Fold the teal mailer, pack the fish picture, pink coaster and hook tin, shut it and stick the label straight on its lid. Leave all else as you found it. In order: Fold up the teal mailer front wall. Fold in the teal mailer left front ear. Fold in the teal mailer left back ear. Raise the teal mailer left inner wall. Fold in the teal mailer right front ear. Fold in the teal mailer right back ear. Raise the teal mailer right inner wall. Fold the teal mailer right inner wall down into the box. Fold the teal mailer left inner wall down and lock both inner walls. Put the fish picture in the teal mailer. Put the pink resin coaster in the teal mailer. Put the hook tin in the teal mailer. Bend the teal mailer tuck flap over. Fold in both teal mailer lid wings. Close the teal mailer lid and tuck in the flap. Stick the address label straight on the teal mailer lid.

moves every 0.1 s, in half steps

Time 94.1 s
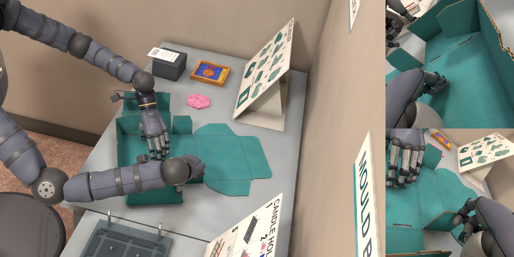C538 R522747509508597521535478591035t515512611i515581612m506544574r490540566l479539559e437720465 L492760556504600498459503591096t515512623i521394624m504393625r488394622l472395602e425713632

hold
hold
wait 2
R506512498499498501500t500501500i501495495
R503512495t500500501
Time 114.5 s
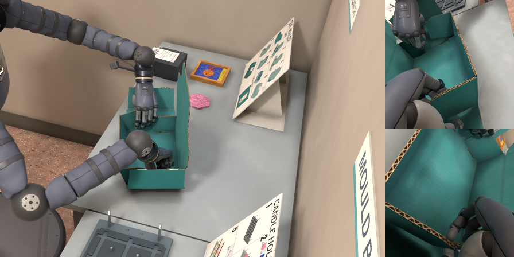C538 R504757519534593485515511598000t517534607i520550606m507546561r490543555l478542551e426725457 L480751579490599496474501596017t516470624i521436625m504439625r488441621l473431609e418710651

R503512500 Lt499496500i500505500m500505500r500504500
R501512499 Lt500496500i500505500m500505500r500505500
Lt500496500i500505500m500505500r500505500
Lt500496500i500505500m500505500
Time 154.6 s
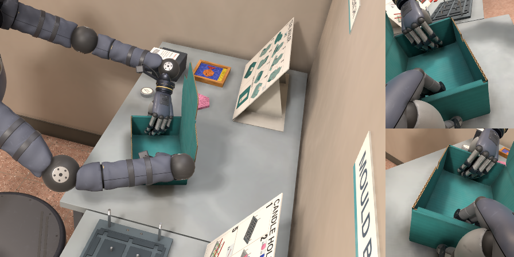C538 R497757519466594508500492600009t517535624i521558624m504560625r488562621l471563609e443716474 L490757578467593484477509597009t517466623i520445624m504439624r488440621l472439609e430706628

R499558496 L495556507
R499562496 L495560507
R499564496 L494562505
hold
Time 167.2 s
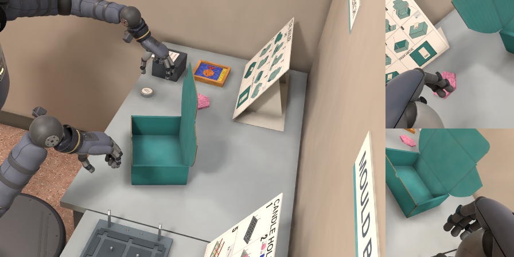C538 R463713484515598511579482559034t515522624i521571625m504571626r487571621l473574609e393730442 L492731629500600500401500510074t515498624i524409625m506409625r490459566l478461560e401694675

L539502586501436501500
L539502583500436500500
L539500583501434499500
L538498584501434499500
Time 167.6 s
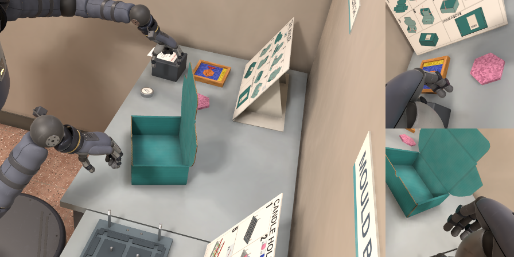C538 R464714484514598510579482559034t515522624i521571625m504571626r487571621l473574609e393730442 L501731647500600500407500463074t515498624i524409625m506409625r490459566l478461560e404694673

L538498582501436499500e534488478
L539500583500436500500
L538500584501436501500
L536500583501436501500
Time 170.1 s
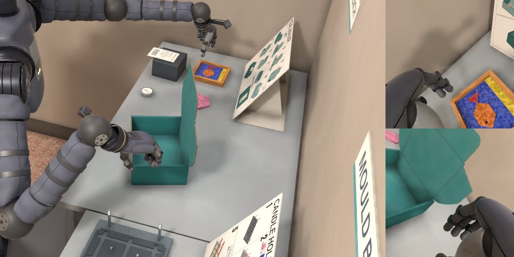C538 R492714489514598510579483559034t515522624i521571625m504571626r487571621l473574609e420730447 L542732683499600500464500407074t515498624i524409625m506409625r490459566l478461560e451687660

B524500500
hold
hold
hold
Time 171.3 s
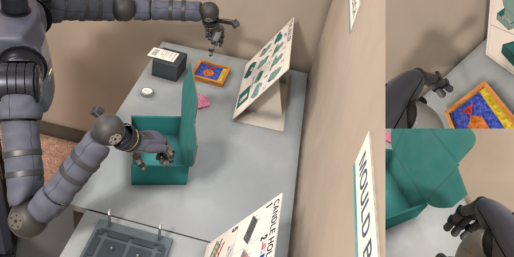C538 R497713490514598510579482559034t515522624i521571625m504571626r487571621l473574609e426730448 L547731684500600500464500407074t515498624i524409625m506409625r490459566l478461560e457687661

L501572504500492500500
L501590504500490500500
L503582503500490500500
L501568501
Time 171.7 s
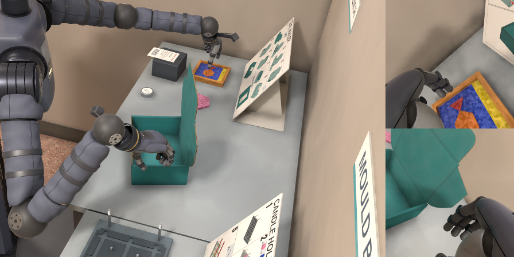C538 R497713490514598510579483559034t515522624i521571625m504571626r487571621l473574609e426730448 L548748685499600500470499405074t515498624i524409625m506409625r490459566l478461560e459693655

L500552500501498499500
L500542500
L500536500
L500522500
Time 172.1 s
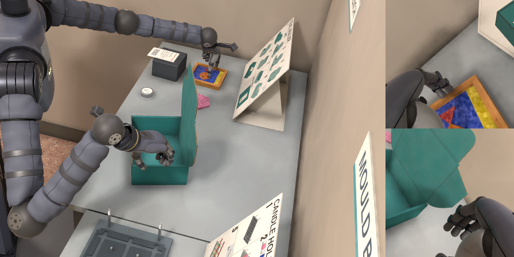C538 R497713490514598510579482559034t515522624i521571625m504571626r487571621l473574609e426730448 L548756685500600501471501404073t515498624i524409625m505411624r490459566l478461560e461696650

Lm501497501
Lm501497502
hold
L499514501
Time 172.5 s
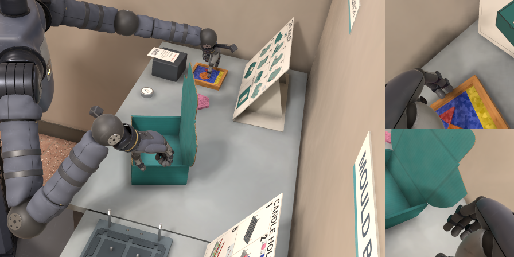C538 R496713490514598511579482559034t515522624i521571625m504571626r487571621l473574609e426730448 L548756685501600502471502404073t515498624i524409625m506411624r490459566l478461560e461696650

L500498500m502495503
L499478499
L493462493
L485454484m499501499
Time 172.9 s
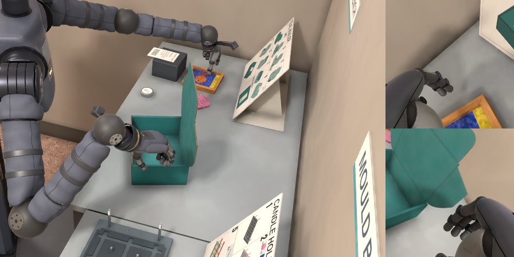C538 R497714490514598510579483559034t515522624i521571625m504571626r487571621l473574609e426730448 L548752684500600501471501404075t515498624i524409625m507406627r490459566l478461560e459695653

L479460473m499502498e474498540
L478472469499502501500m499502499e477500534
L486486478499502501500e485500522
hold
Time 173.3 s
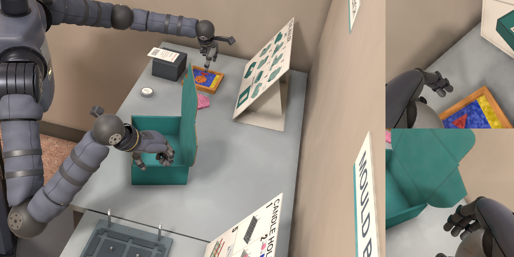C538 R497713490514598510579482559034t515522624i521571625m504571626r487571621l473574609e426730448 L544746679500600500470500405074t515498624i524409625m506408625r490459566l478461560e455696660

L500498500
hold
hold
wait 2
L500498500
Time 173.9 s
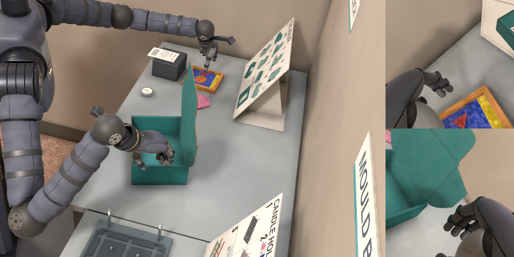C538 R497713490514598510579482559034t515522624i521571625m504571626r487571621l473574609e426730448 L544746679500600500470500405074t515498624i524409625m506409625r490459566l478461560e455695660

hold
hold
L500500500
hold
L495506488
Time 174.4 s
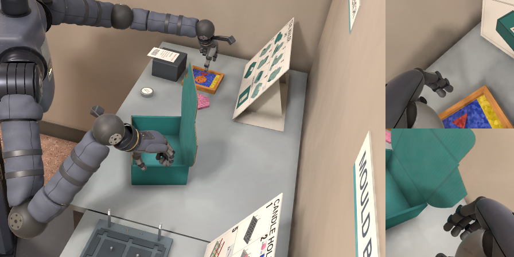C538 R497713490514598510579482559034t515522624i521571625m504571626r487571621l473574609e426730448 L544746679500600500470500405074t515498624i524409625m506409625r490459566l478461560e455695660

L482516468500502500500
L477526462
L481532469
L490532482
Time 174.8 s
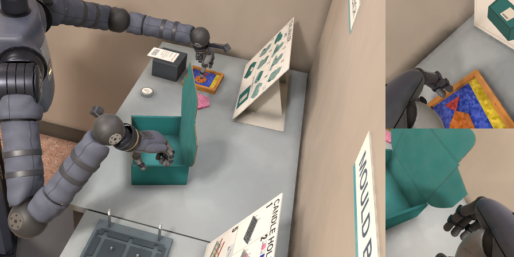C538 R497713490514598510579482559034t515522624i521571625m504571626r487571621l473574609e426730448 L540751672500600500469500405074t515498624i524409625m506409625r490459566l478461560e452700662

L495530491
L499528499
L499530501
L500522500
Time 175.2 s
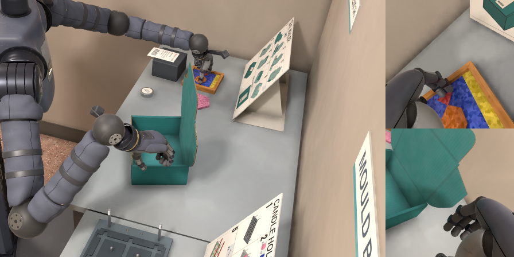C538 R497713490514598510579482559034t515522624i521571625m504571626r487571621l473574609e426730448 L539757671500600500469500405074t515498624i524409625m506409625r490459566l478461560e452702661

hold
L499510499
hold
hold
Lt500507500i500492500m501492501
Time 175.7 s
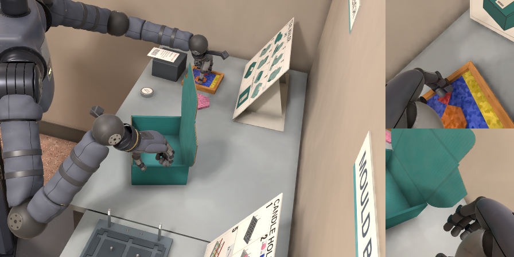C538 R497713490514598510579482559034t515522624i521571625m504571626r487571621l473574609e426730448 L539757671500600501469501405075t515498624i524408625m506408625r490459566l478461560e452703660

Lt500514499i500486500m501482501
Lm501480500
Lt500512498i500493499m500487499
Lt501515496i500494498m500487498
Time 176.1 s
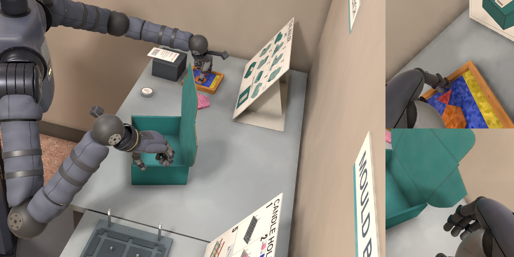C538 R497713490514598510579482559034t515522624i521571625m504571626r487571621l473574609e426730448 L539757671500600501469501405086t514500626i524399626m507399627r490459566l478461560e452703660

Lt501518495i500493498m500487498
Lt502520494i500492497m500486497
Lt502522493i500491497m500485497
Lt502524491i500490496m499484496
Lt502527490m499483496
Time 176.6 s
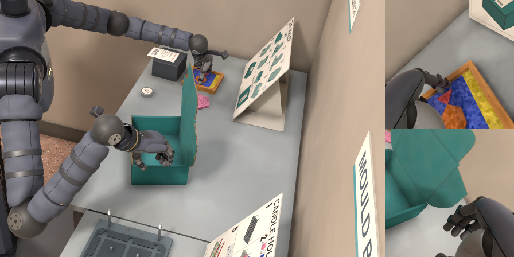C538 R497713490514598510579482559034t515522624i521571625m504571626r487571621l473574609e426730448 L539757671500600500469500405087t515500625i523398626m507399626r490459566l478461560e452703660

Lt502528490i501489496m499482496
Lt499529489i501488496m499480495
Lt500530489m499479495
Li501487494m499478494
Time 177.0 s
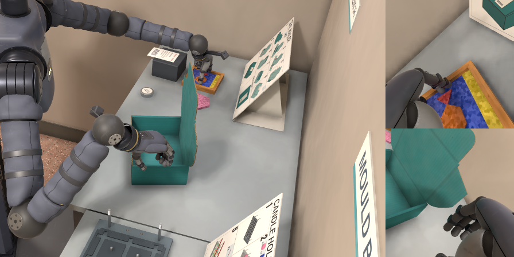C538 R497713490514598510579482559034t515522624i521571625m504571626r487571621l473574609e426730448 L539757671500600501469501405087t514500625i523399626m506399626r490459566l478461560e452703660

Lt501532487i501486494m499477494
Lt503534486i502485493m499477493
Lt505535485i502484493m499476493
Lt506537484m499475493
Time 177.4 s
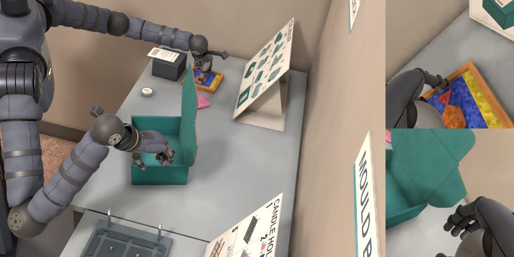C538 R497713490514598510579482559034t515522624i521571625m504571626r487571621l473574609e426730448 L539757671500600500469500405087t514501626i523399626m506399626r490459566l478461560e452703660

Lt505538482i502482492m499473492
Lt504540482m499472492
Lt503540481i502481491m499472491
Li502480491m499471491
Li502479490m498470490
Li502479490m498469490
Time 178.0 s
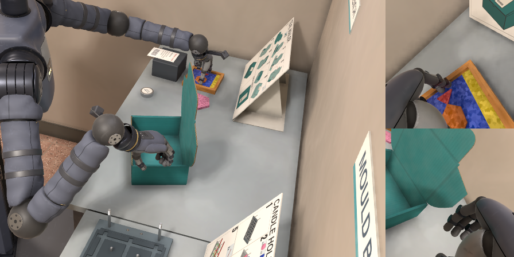C538 R497713490514598510579482559034t515522624i521571625m504571626r487571621l473574609e426730448 L539757671500600500469500405087t516500626i523398626m507399626r490459566l478461560e452703661

Lt503541481i502478489m498468489
Lm498468489
Lt503543480i502478489m498468489
Lm498467489
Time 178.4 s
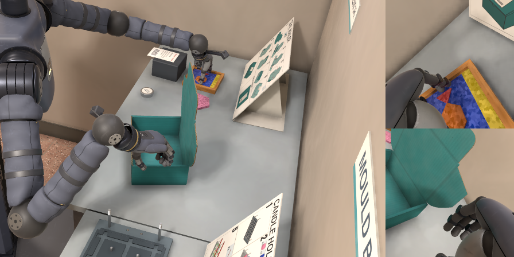C538 R497713490514598510579482559034t515522624i521571625m504571626r487571621l473574609e426730448 L539757671500600499469499405087t516498627i523396625m507397626r490459566l478461560e452703661

Lt504545479i503478489m498467488
hold
Li503478488
Lt503546479m497467487
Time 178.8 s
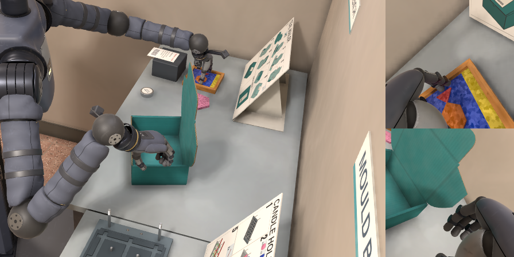C538 R497713490514598510579482559034t515522624i521571625m504571626r487571621l473574609e426730448 L539757671500600499469499405087t516497627i524395624m507395626r490459566l478461560e452703661

L500508500t504546479
hold
Li503480489m497467487
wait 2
Li502480489m496467486
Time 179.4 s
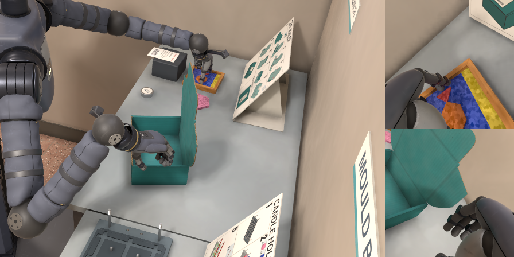C538 R497713490514598510579482559034t515522624i521571625m504571626r487571621l473574609e426730448 L539757671500600499469499405086t516496627i524394624m507395626r490459566l478461560e452703661

Li502480489
hold
hold
Li503481489
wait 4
Lt504547478
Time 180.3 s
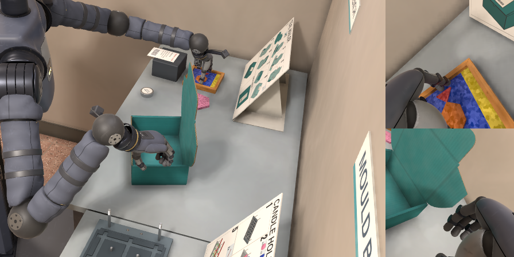C538 R497713490514598510579482559034t515522624i521571625m504571626r487571621l473574609e426730448 L539757671500600499469498405086t517496627i524394624m507394626r490459566l478461560e452703661

hold
Lt505547478m496467486
hold
Li503481490
Lt505546479
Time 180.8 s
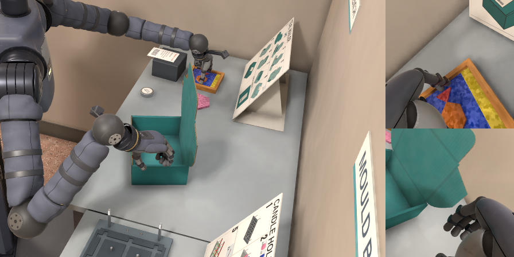C538 R497713490514598510579482559034t515522624i521571625m504571626r487571621l473574609e426730448 L539757671500600499469499405086t517496627i523394624m507395626r490459566l478461560e452703661

hold
Lm495467486
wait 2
Lt504546479
hold
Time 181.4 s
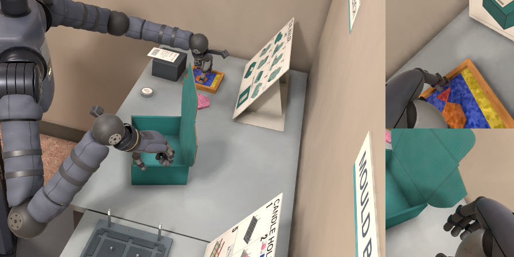C538 R497713490514598510579482559034t515522624i521571625m504571626r487571621l473574609e426730448 L539757671500600499469499405086t517496627i523394624m506395626r490459566l478461560e452703661

hold
L499502499t504547478i504482490
L500496500
L500486500
L500470500t504547478
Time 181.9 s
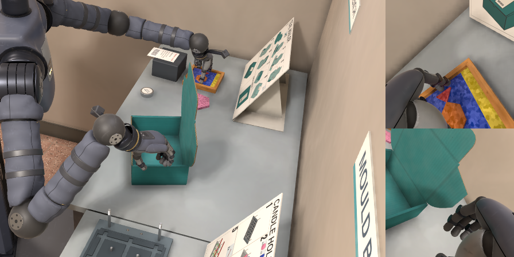C538 R497713490514598510579483559034t515522624i521571625m504571626r487571621l473574609e426730448 L539756671499600499469499405086t517496627i523394624m506395626r490459566l478461560e451702661

L500448500t503547478
L500432500
L500426500t502547478
L500426500e503464513
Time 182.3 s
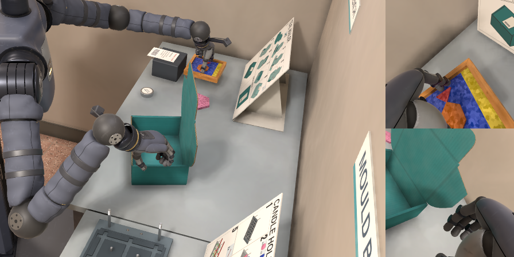C538 R497713490514598510579483559034t515522624i521571625m504571626r487571621l473574609e426730448 L539742671500600500469500405086t516496627i523394624m506395626r490459566l478461560e452698663

L500426500t502547478
L500430500t502547478
L499456499t501547478i505482490
hold
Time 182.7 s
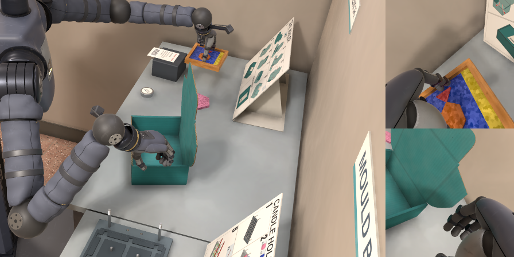C538 R497713490514598510579482559034t515522624i521571625m504571626r487571621l473574609e426730448 L539731671500600500469500405086t515496627i523394624m506394625r490459566l478461560e453692665

L500498500
hold
hold
hold
B499500500
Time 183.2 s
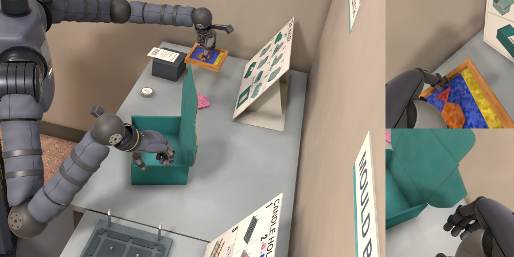C538 R497713490514598510579482559034t515522624i521571625m504571626r487571621l473574609e426730448 L539731671500600500469500405087t515496627i523394624m506394625r490459566l478461560e453692665

B491500500
B476500500
B460500501
Lt502547478 B450500501
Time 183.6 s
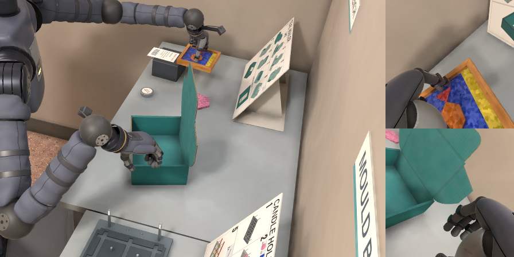C538 R486714488514599510579483559034t515522624i521571625m504571626r487571621l473574609e417730446 L529732669499600500469500405087t515496627i523394624m506394625r490459566l478461560e444692663

B448500501
B453500501
B465500501
Lt502546478i506482490 B482500500
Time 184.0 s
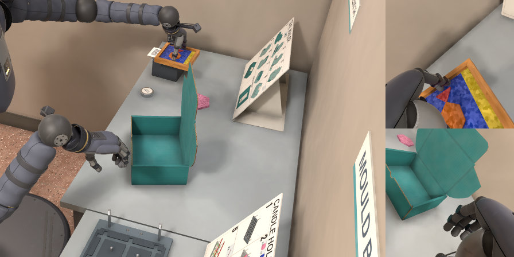C538 R467713485515598510578482559034t515522624i521571625m504571626r487571621l473574609e398730443 L509731666500600500469500405087t514496627i523394624m506394625r490459566l478461560e424692660

hold
hold
hold
hold
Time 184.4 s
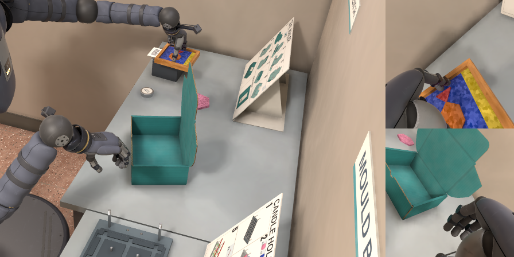C538 R468714485514598510579483559034t515522624i521571625m504571626r487571621l473574609e397730443 L510731666499600500469500405087t514496627i524394624m506394625r490459566l478461560e423692659

hold
Lm494468487
hold
hold
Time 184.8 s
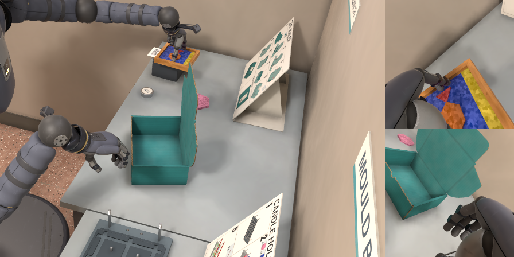C538 R468714485514598510579483559034t515522624i521571625m504571626r487571621l473574609e397730443 L510731666500600500469500405087t514496627i524394624m506394625r490459566l478461560e423692659

hold
L486498475500516500500
L476498449500532500500
L470498439500538500500t502546479
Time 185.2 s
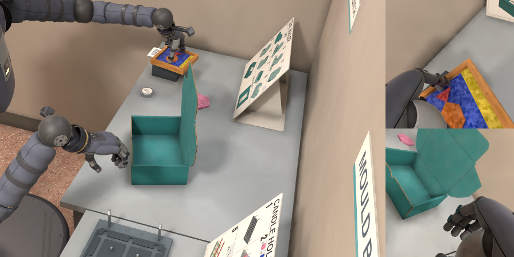C538 R468713485514598510579483559034t515522624i521571625m504571626r487571621l473574609e397730443 L507731659500600500456500410087t514496627i524394624m506394625r490459566l478461560e420694662

L470498439500538500500
L471498440500538500500
L472498439500540500500
L472498439499540501500t502546479
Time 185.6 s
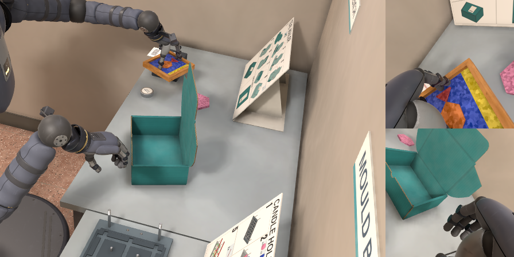C538 R468713485514598510579483559034t515522624i521571625m504571626r487571621l473574609e397730443 L501731646500600501432500427086t514495627i524394624m506394625r490459566l478461560e415696667

L471498440499538501500e481500517
L471498440500538500500t503546479
L471498440500538500500
L472498439499538501500
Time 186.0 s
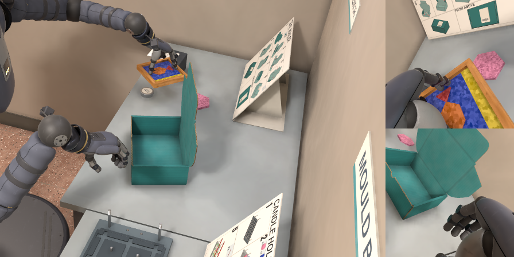C538 R468713485514598510579482559034t515522624i521571625m504571626r487571621l473574609e397730443 L495731633500600500414500449087t514495627i524394624m506394625r490459566l478461560e411697670

L472498442499538501500t503547478
L474498440500538500500
L475498439500538500500
L478498439500538500500
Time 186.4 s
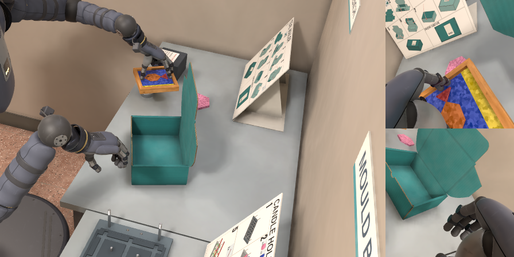C538 R468713485514598510579482559034t515522624i521571625m504571626r487571621l473574609e397730443 L489731621500600501403500475087t514496627i524394624m506394625r490459566l478461560e409698671

L482498441499538501500i506483491
L486498443499538501500e506496498
L492498443499538499500t504547478e509494495
L498498443499540499500
